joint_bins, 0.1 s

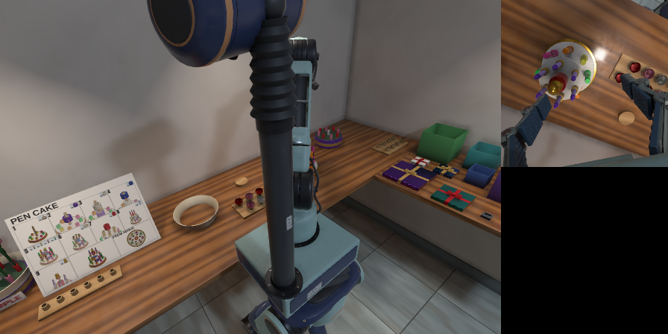R joints 50 34 8 71 -6 75 101, 434 -416 316, -1 -3 -100, -61 79 -2, 112. Torso joints 376. Base. Camera -355 355 773, 72 -44 -53, -57 -81 -11

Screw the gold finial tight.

130 123 130 136 127 126 116 255 128 128 128 128
